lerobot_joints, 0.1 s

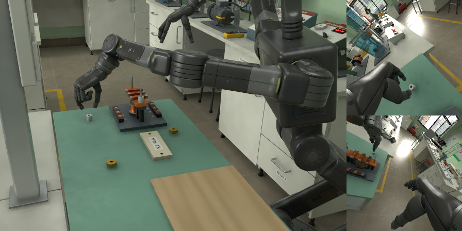R joints 13 124 23 126 105 -61 49, 415 -287 219, 0 0 -100, 100 0 0, 96, tips 15 -12 123, 21 106 124, 4 106 125, -13 107 122, -28 104 102. L joints 107 -3 -97 44 65 -75 71, 713 -3 58, 0 0 -100, -94 -33 0, 16, tips 15 -25 124, 16 -69 126, 6 -43 74, -10 -40 66, -22 -39 59. Torso joints 171. Base. Camera 436 1139 556, -1 -91 -42, -100 0 2
{"right_j1.pos": 12.8, "right_j2.pos": 124.3, "right_j3.pos": 23.1, "right_j4.pos": 125.8, "right_j5.pos": 105.0, "right_j6.pos": -61.5, "right_j7.pos": 48.9, "right_grip.pos": 100, "right_thumb_x.pos": 14.9, "right_thumb_y.pos": -12.0, "right_thumb_z.pos": 123.1, "right_index_x.pos": 21.1, "right_index_y.pos": 105.6, "right_index_z.pos": 124.2, "right_middle_x.pos": 3.9, "right_middle_y.pos": 106.3, "right_middle_z.pos": 125.3, "right_ring_x.pos": -12.6, "right_ring_y.pos": 106.7, "right_ring_z.pos": 121.6, "right_little_x.pos": -28.2, "right_little_y.pos": 104.4, "right_little_z.pos": 102.2, "left_j1.pos": 106.6, "left_j2.pos": -3.1, "left_j3.pos": -96.8, "left_j4.pos": 44.1, "left_j5.pos": 64.8, "left_j6.pos": -75.4, "left_j7.pos": 70.8, "left_grip.pos": 17, "left_thumb_x.pos": 15.0, "left_thumb_y.pos": -24.6, "left_thumb_z.pos": 124.4, "left_index_x.pos": 15.5, "left_index_y.pos": -68.9, "left_index_z.pos": 125.7, "left_middle_x.pos": 6.2, "left_middle_y.pos": -43.1, "left_middle_z.pos": 73.7, "left_ring_x.pos": -10.1, "left_ring_y.pos": -40.2, "left_ring_z.pos": 65.6, "left_little_x.pos": -21.8, "left_little_y.pos": -39.5, "left_little_z.pos": 59.2, "t1.pos": 171.2, "forward.pos": 0.0, "left.pos": 0.0, "turn_left.pos": 0.0}

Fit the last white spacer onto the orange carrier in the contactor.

{"right_j1.pos": 12.8, "right_j2.pos": 124.3, "right_j3.pos": 23.1, "right_j4.pos": 125.8, "right_j5.pos": 105.0, "right_j6.pos": -61.5, "right_j7.pos": 48.9, "right_grip.pos": 100, "right_thumb_x.pos": 14.9, "right_thumb_y.pos": -12.0, "right_thumb_z.pos": 123.1, "right_index_x.pos": 21.1, "right_index_y.pos": 105.6, "right_index_z.pos": 124.3, "right_middle_x.pos": 3.9, "right_middle_y.pos": 106.3, "right_middle_z.pos": 125.3, "right_ring_x.pos": -12.6, "right_ring_y.pos": 106.7, "right_ring_z.pos": 121.6, "right_little_x.pos": -28.2, "right_little_y.pos": 104.3, "right_little_z.pos": 102.2, "left_j1.pos": 106.4, "left_j2.pos": -3.0, "left_j3.pos": -96.8, "left_j4.pos": 44.3, "left_j5.pos": 64.7, "left_j6.pos": -75.3, "left_j7.pos": 71.0, "left_grip.pos": 17, "left_thumb_x.pos": 15.2, "left_thumb_y.pos": -24.3, "left_thumb_z.pos": 124.4, "left_index_x.pos": 15.4, "left_index_y.pos": -68.6, "left_index_z.pos": 125.7, "left_middle_x.pos": 6.2, "left_middle_y.pos": -43.2, "left_middle_z.pos": 73.9, "left_ring_x.pos": -10.1, "left_ring_y.pos": -40.2, "left_ring_z.pos": 65.7, "left_little_x.pos": -21.5, "left_little_y.pos": -39.4, "left_little_z.pos": 58.5, "t1.pos": 171.2, "forward.pos": -0.1, "left.pos": 0.0, "turn_left.pos": 0.0}
